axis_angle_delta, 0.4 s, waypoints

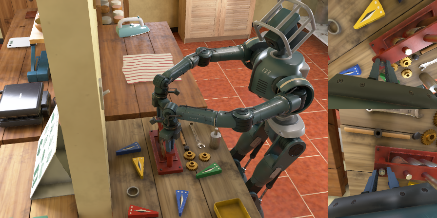R 610 -35 137, 0 0 -100, -33 94 0, 26. L 610 214 137, 0 1 -100, -70 -71 -1, 16. Base. Camera 876 1459 1269, -15 -80 -58, -98 18 1

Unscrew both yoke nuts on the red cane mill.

right position: 0.0 0.0 0.0; rotation: 0.01 0.00 -1.00 6.9
left position: 0.0 -0.1 0.0; rotation: -0.02 -0.02 -1.00 6.7; gripper: 2.6
base: 0.0 0.0 0.0
